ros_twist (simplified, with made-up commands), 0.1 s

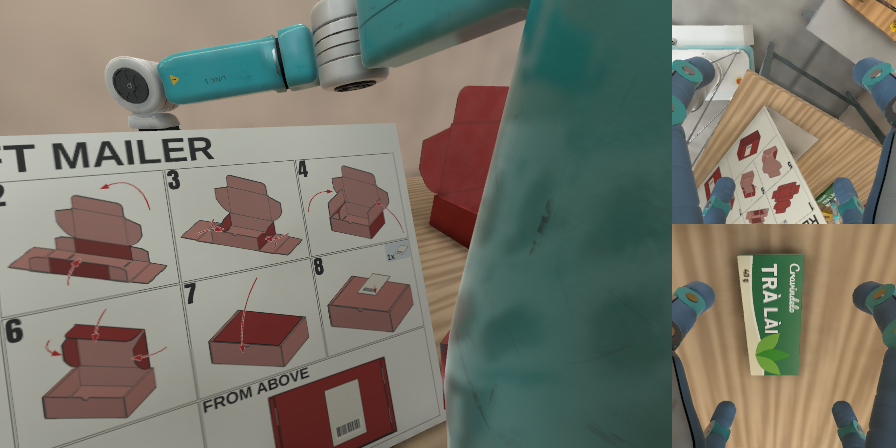R 570 -269 868, 1 0 -100, -22 97 0, 112, tips 0 -63 123, 63 0 123, 0 62 123, -62 0 123. L 404 235 1128, 2 -1 -100, 71 71 0, 113, tips 0 63 123, 63 0 123, 0 -63 123, -64 0 123. Base. Head -57 27. Camera 126 -77 1068, 48 -75 -45, -84 -54 0

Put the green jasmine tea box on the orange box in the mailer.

right_twist: {linear: {x: 0.045, y: -0.008, z: -0.167}, angular: {x: 0.00, y: 0.00, z: 0.00}}
right_gripper: {position: 0.113}
right_thumb: {thumb_x: 0.000, thumb_y: 0.000, thumb_z: 0.000}
right_index: {index_x: 0.000, index_y: 0.000, index_z: 0.000}
right_middle: {middle_x: 0.000, middle_y: 0.000, middle_z: 0.000}
right_ring: {ring_x: 0.000, ring_y: 0.000, ring_z: 0.000}
left_twist: {linear: {x: 0.000, y: 0.000, z: 0.000}, angular: {x: 0.00, y: 0.00, z: 0.00}}
left_gripper: {position: 0.113}
left_thumb: {thumb_x: 0.000, thumb_y: 0.000, thumb_z: 0.000}
left_index: {index_x: 0.000, index_y: 0.000, index_z: 0.000}
left_middle: {middle_x: 0.000, middle_y: 0.000, middle_z: 0.000}
left_ring: {ring_x: 0.000, ring_y: 0.000, ring_z: 0.000}
cmd_vel: {linear: {x: 0.000, y: 0.000}, angular: {z: 0.00}}
head: {pan: 0.00, tilt: 0.00}
